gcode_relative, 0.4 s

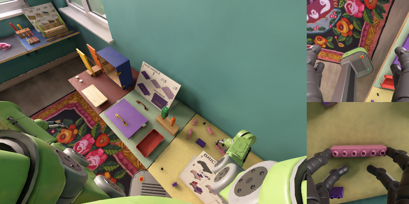R 360 -498 21, 0 0 -100, 82 57 0, 92, tips 19 -52 146, 18 55 146, -18 25 146, -18 -26 146. L 269 550 328, 0 0 -100, 90 -44 0, 126, tips 18 74 147, 18 -74 147, -18 -74 147, -18 74 147. Base. Camera 104 5 955, 56 4 -82, 8 -100 0

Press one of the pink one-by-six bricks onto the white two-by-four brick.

T1 G91 G1 X-1.1 Y-0.5 Z27.4 A0.0 B0.0 C0.0 S73.3
T1 M100 (thumb) 0.0 38.5 -10.2
T1 M100 (index) 0.0 -56.2 -18.4
T1 M100 (middle) 0.0 -42.7 -21.2
T1 M100 (ring) 0.0 43.7 -21.1
